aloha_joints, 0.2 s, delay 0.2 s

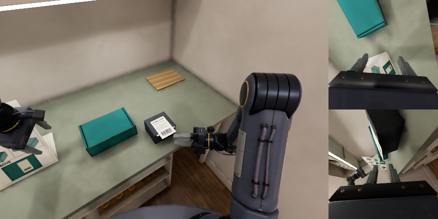R joints -13 41 -39 125 86 85 -63, 402 -84 948, 26 94 -21, -26 -14 -95, 28. L joints -9 -7 -27 104 -20 66 -105, 362 396 1067, 21 0 -98, -98 0 -21, 80. Torso joints 490. Base. Head -4 46. Camera 54 -5 1505, 69 -5 -72, -7 -100 0
[-0.156, -0.131, -0.468, 1.812, -0.343, 1.145, -1.836, 0.73, -0.220, 0.723, -0.688, 2.181, 1.509, 1.477, -1.106, 0.26, 0.490, 0.000, 0.000, 0.000, -0.068, 0.803]

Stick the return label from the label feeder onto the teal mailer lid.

[-0.156, -0.130, -0.468, 1.811, -0.343, 1.146, -1.836, 0.73, -0.228, 0.740, -0.670, 2.154, 1.532, 1.464, -1.089, 0.26, 0.491, 0.000, 0.000, 0.000, -0.069, 0.803]
